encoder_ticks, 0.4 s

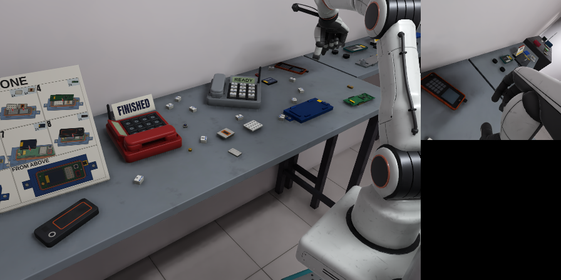R joints 41 35 68 -45 59 35, 591 -554 94, 0 -1 -100, 19 -98 1, 32, tips 22 29 160, 22 104 161, 9 62 106, -14 57 94, -30 56 84. Torso joints 385. Base. Camera -53 739 616, 57 -59 -56, -71 -71 2
2517,2442,2817,1538,2716,2451,32,22,29,160,22,104,161,9,62,106,-14,57,94,-30,56,84,385,0,0,2048

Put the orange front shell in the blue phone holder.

2517,2444,2814,1538,2717,2449,33,22,29,160,23,104,161,9,62,106,-15,57,94,-30,56,84,385,0,-19,2048
